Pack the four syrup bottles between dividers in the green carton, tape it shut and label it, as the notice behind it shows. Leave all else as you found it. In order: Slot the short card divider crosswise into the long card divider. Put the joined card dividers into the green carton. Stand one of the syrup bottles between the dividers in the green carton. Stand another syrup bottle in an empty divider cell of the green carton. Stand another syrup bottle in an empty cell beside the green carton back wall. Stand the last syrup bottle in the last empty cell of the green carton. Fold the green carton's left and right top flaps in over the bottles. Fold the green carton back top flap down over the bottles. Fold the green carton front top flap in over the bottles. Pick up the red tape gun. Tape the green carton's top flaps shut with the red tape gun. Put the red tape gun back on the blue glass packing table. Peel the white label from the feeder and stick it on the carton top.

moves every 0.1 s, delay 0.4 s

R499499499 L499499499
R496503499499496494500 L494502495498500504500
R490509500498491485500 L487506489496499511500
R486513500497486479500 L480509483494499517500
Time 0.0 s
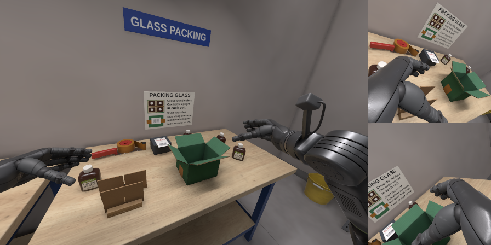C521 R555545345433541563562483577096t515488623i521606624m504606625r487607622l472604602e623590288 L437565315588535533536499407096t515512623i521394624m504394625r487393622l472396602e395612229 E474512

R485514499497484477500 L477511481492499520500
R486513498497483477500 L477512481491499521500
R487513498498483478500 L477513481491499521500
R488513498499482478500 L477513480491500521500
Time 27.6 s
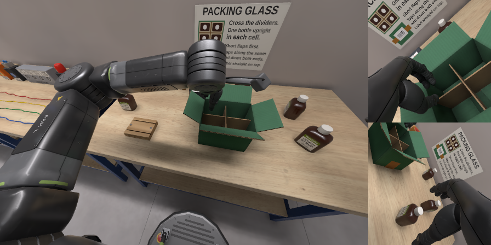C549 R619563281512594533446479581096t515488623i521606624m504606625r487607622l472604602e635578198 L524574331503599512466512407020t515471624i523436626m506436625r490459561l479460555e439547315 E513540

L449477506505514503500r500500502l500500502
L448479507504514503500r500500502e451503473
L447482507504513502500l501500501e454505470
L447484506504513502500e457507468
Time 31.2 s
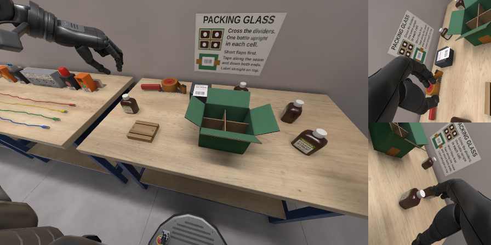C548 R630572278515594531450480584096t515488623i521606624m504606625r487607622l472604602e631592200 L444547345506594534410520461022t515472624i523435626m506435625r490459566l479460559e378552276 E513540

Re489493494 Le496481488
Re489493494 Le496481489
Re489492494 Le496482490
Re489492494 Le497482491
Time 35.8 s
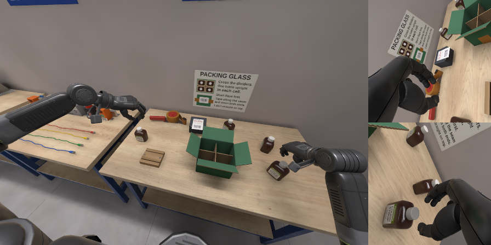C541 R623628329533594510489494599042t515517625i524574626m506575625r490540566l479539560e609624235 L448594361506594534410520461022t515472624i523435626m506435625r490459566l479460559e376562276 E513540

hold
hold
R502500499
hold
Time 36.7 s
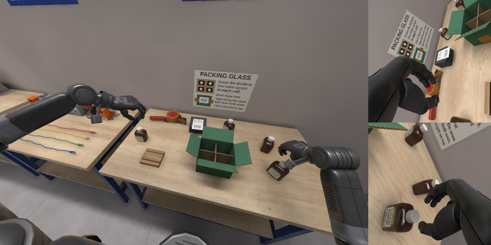C541 R623629330533594509490494599037t515521624i524573625m506573625r490540566l478539560e608624236 L448594361506594534410520461022t515472624i523435626m506435625r490459566l479460559e376562277 E513540

R509523503
R506521501
R502518500
R501511499
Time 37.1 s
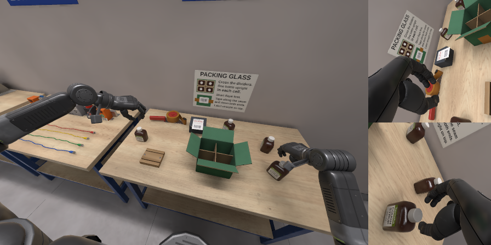C541 R625634331533594509490494599039t515520624i524574625m506574625r490540566l478539560e608624235 L448594361506594534410520461022t515472624i523435626m506435625r490459566l479460559e376562277 E513540

hold
hold
R500499500
hold
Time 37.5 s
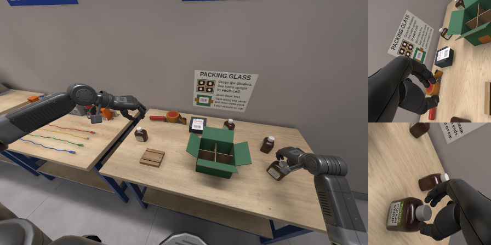C541 R627642332533594509490494599039t515520624i524574625m506574625r490540566l478539560e607626233 L448594361506594534410520461022t515472624i523435626m506435625r490459566l479460559e376562277 E513540

Rt500505500i500495500m500495500
hold
Rt500505500i500495500m500495500
Rt500499500i500494500m500495500
Ri500495500m500495500
Ri500494500m500495500
Rt500501500i500494500m500495500
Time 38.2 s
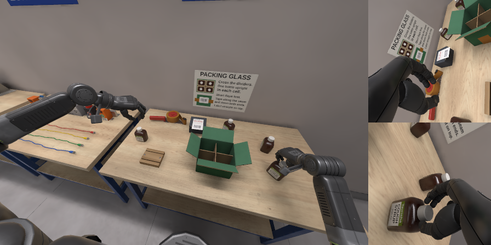C541 R627643332533594509490494599032t515523624i524570626m506570625r490540566l478539560e606626232 L448594361506594534410520461022t515472624i523435626m506435625r490459566l479460559e376562277 E513540

Ri500499500m500495500
Rt500505499i500497499m500498499
Rt501514497i499494497m500496497r500501498l501500498
Rt502521495i498490497m499492496r500500497
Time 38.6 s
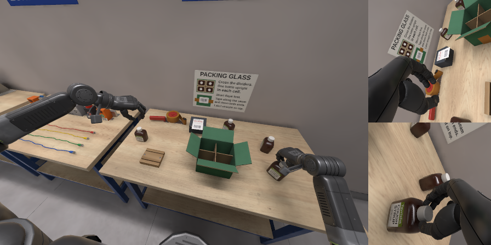C541 R627643332533594509490494599028t515521625i524564626m506564625r490540566l478539560e606626232 L448594361506594534410520461022t515472624i523435626m506435625r490459566l479460559e376562277 E513540

Rt502516496i498492497m499493497l501501497
R500492499i499491498r500500497l501500497
R499480499r500500497
R495464501501497499500t501516496r500500497l500500498
R487452504501493499500t501518496i498489497m500492497r500500497l500500498
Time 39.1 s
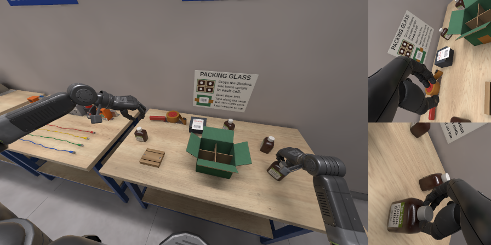C541 R627643332533594509490494599024t515524624i524563625m506563625r490540564l479539558e606626232 L448594361506594534410520461022t515472624i523435626m506435625r490459566l479460559e376562277 E513540

R480445506500489500500t501520495i498488496m500491496l500500498
R477445506500488500500t501521494r500501497l500501498
R477445506500488500500m500491496l500501498e507481529
R476446506500489500500
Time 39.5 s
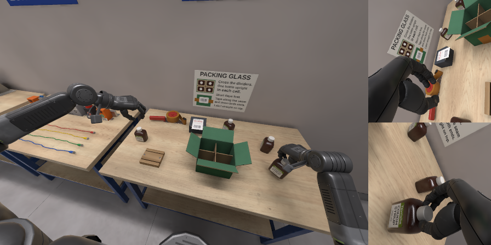C541 R626634332533594510487493599024t515523624i525563626m506563625r490540561l479539555e608625234 L448594361506594534410520461022t515472624i523435626m506435625r490459566l479460559e376562276 E513540

R474447507500488501500r499501498l500501498
R471451507500488501500
R466455509500487500500
R460462511500487500500t502521494r500502499l500501500
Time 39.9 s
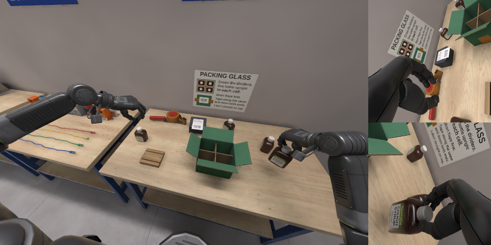C541 R617613335532594516472493596024t515524624i525563626m506562625r490541558l479540553e612618243 L448594361506594534410520461022t515472624i523435626m506435625r490459566l479460559e376562276 E513540

R454469513500487500500
R450476514500488501500
R448485515500488501500
R447494515500487501500e475497525
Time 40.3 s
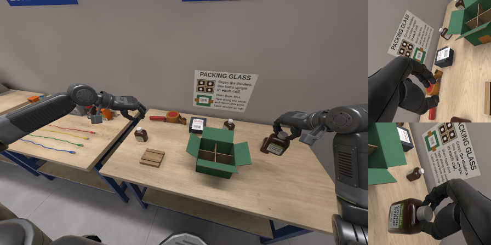C541 R604595339528594521456494589024t515524624i525563626m507562625r490541556l478541551e613609257 L448594361506594534410520461022t515472624i523435626m506435625r490459566l479460559e376562276 E513540

R449505514501486500500e474504518
R453518513501486500500
R460531511500486500500
R469540508500487500500
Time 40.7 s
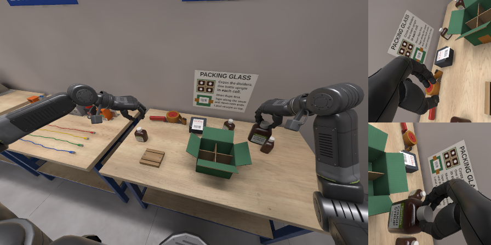C541 R584587345524594525441494580024t515524624i525563626m507562625r490543556l478542551e607603270 L448594361506594534410520461022t515472624i523435626m506435625r490459566l479460559e376562276 E513540

R477539506500489501500
R483532503501492501500
R490520501501495500500
R496509499
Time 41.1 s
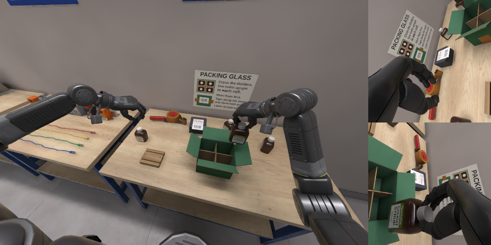C541 R566596350519594529426494567024t515524624i525563626m507562625r490543556l478542551e598606274 L448594361507594534410520461022t515472624i523435626m506435625r490459566l479460559e377562276 E513540

hold
hold
Rt503521494i497488495
hold
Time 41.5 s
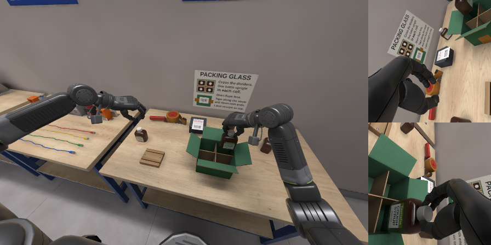C541 R559609352516594531420494560024t515524624i525563626m507562625r490543556l478542551e594612270 L448594361506594534410520461022t515472624i523435626m506435625r490459566l479460559e376562276 E513540

hold
R501496498
hold
hold
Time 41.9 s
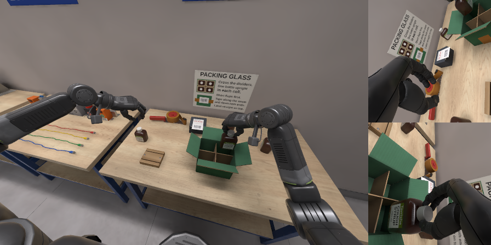C541 R559609352516594531420494560024t515523624i524563625m507562625r490543556l478542551e594613270 L448594361506594534410520461022t515472624i523435626m506435625r490459566l479460559e376562276 E513540

hold
R500508499499501500500
R499517500498501500500
R499524500498501500500
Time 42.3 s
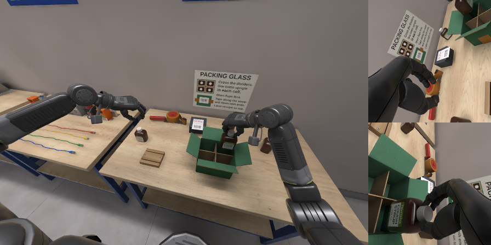C541 R559608352516594531420494560024t516523624i524563625m507562625r490543556l478542551e594613270 L448594361506594534410520461022t515472624i523435626m506435625r490459566l479460559e376562276 E513540

R499523500
R500529499
R501532498
R501536498
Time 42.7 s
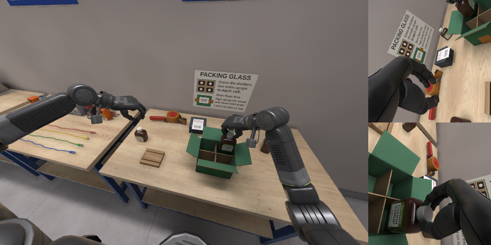C541 R559613353516594529420495560024t516523624i524563625m507562625r490543556l478542551e594614269 L448594361506594534410520461022t515472624i523435626m506435625r490459566l479460559e376562276 E513540

R501535498e494515485
R500529499
R500521499t501522494i498488496m499492497
R501515499
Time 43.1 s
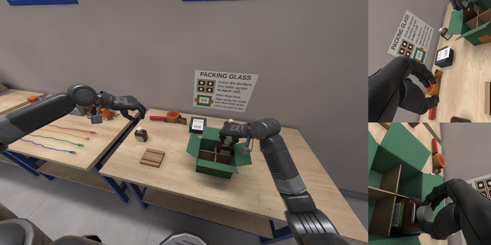C541 R558626353516594529421495561024t516523624i524563625m506562625r490543556l478542551e593619264 L448594361506594534410520461022t515472624i523435626m506435625r490459566l479460559e377562276 E513540

R501514498
R501507498
hold
hold
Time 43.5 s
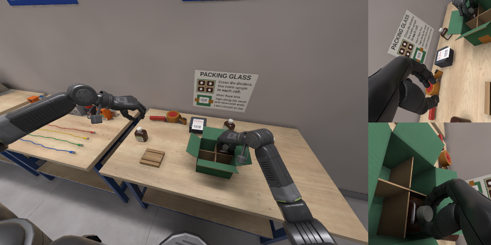C541 R558637353516594529421495561024t516524624i524563625m506562625r490543556l478542551e591623259 L448594361507594534410520461022t515472624i523435626m506435625r490459566l479460559e377562276 E513540

hold
R500499499t500511498i499494499m500496499
R500499499500499500500t501500500i500499500m500499500
Rt500499500i500501500m500501500
R501496499500500500500t500499500i500502500m500502500
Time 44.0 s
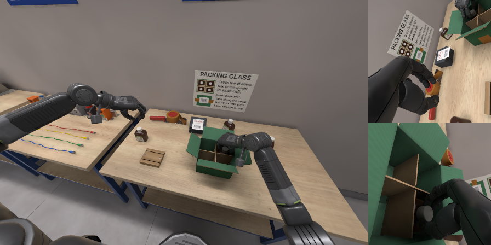C541 R559641353516594529421495561024t515524624i524563625m506562625r490543556l478542551e591624258 L448594361506594534410520461022t515472624i523435626m506435625r490459566l479460559e377562276 E513540

R501484499500501500500t500499500i500502500m500502500
R502468500500502500500t500498500i500502500m500502500
R507456505500504501500
R512451511501507502500t500501500i500504500m500504500r500499502l500500502
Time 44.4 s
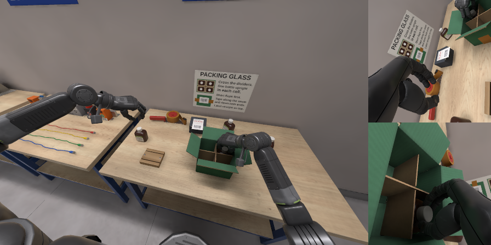C541 R558641353516594529420495560027t515521625i525564626m506563625r490543556l478542551e591624258 L448594361506594534410520461022t515472624i523435626m506435625r490459566l479460559e377562276 E513540

R518450518502511502500t500503500i499503500m500504500r500498506l501498505
R523454524502513503500r500498504l500499503
R529469531502515503500t500503500r500497504l501498505
R534486536502515503500r500498504
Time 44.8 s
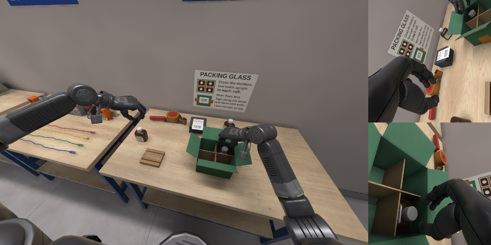C541 R560628354517594529423494563031t515520624i525567626m506566625r490543556l478542551e592621262 L448594361507594534410520461022t515472624i523435626m506435625r490459566l479460559e377562276 E513540

R537503539503514503500l501499504
R536512538503513502500l500500502
R531515531502510502500r500501502
R523511523502508501500l500500501
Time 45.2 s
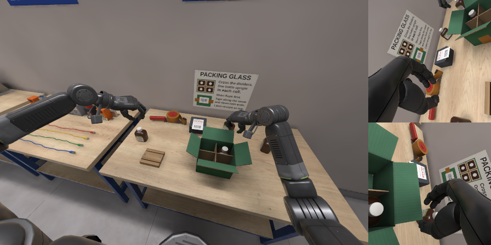C541 R570613365518594528436490576031t516523625i524569626m506569625r490540561l478540556e593612272 L448594361506594534410520461022t515472624i523435626m506435625r490459566l479460559e377562276 E513540

R513507511
hold
R502500499
hold
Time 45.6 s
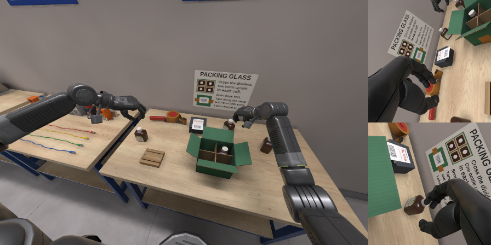C541 R582617380519594527450486585030t516524625i524569626m506569625r490540565l478539559e592606277 L448594361506594534410520461022t515472624i523435626m506435625r490459566l479460559e376562276 E513540

hold
B503503500
B513511500
B525522499
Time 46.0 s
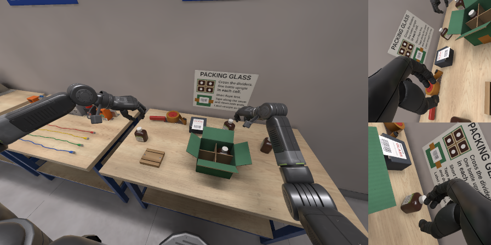C541 R585618382520594527452485586030t516524625i524569626m506569625r490540566l478539560e592605278 L448594361507594534410520461022t515472624i523435626m506435625r490459566l479460559e376562276 E513540

B532529499
B531528499
B523520500
B511509500
hold
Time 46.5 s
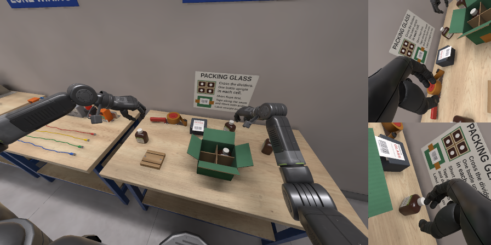C540 R584617383520594528452484586030t516524625i524569626m506569625r490540566l478539560e590606281 L448593362506594535410520461022t515472624i523435626m506435625r490459566l479460559e375562279 E513540

hold
hold
hold
hold
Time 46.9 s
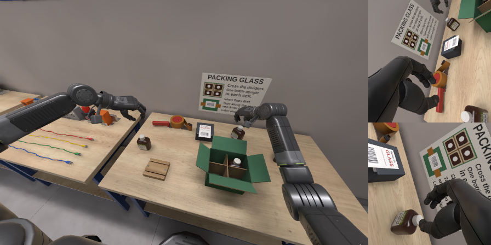C541 R585619380521594526452486586030t516524625i524569626m506570625r490540566l478539560e594605273 L449595360507594533410520461022t515472624i523435626m506435625r490459566l479460559e379562272 E513540

hold
hold
hold
hold
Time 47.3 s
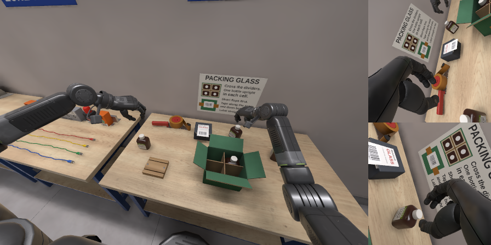C540 R584618382520594528452485586030t516524625i524569626m506570625r490540566l478539560e591606280 L448593362506594534410520461022t515472624i523435626m506435625r490459566l479460559e375562278 E513540

R502500500500501500500
R504507509501508502500t499496500i500504500m501504500
R508513519503515503500e493498505
R512519524504520504500e493495507
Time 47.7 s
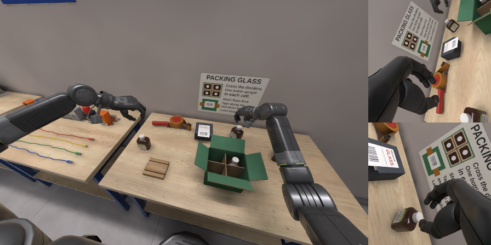C541 R585618382520594527452485586030t516524625i524569626m506570625r490540566l478539560e592606277 L448594361507594534410520461022t515472624i523435626m506435625r490459566l479460559e377562276 E513540

R514519525504522504500t500499500m500501500e489493510
R513517523504520504500
R510513518503516504500
R506506511503510502500
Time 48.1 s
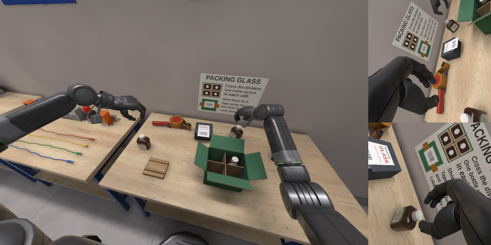C541 R586621386521594526461483591036t515521625i524572626m506572626r490540566l478539560e590605279 L448594361507594534410520461022t515472624i523435626m506435625r490459566l479460559e377562276 E513540

hold
hold
R501499498500500500500
hold
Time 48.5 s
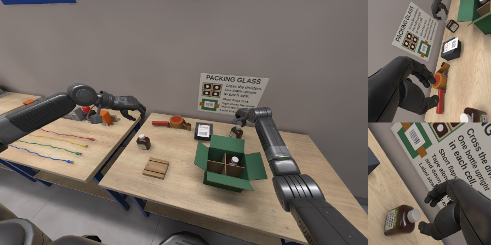C541 R591628395522594525487478597038t515520625i524573626m507573626r490540566l478539560e585602283 L448594361506594534410520461022t515472624i523435626m506435625r490459566l479460559e376562276 E513540

R502505501500499500500t500499500 L501499499
R505514505500497500500
R507521507500497500500
R508523507500498500500
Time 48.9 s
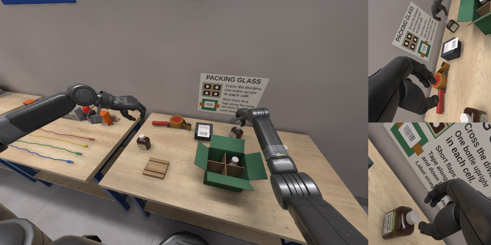C541 R591629396523594525491476597038t515520625i524573626m507573626r490540566l478539560e584602284 L448594361506594534410520461022t515472624i523435626m506435625r490459566l479460559e377562276 E513540

R505522504
R503519501
R502513499
R501506499
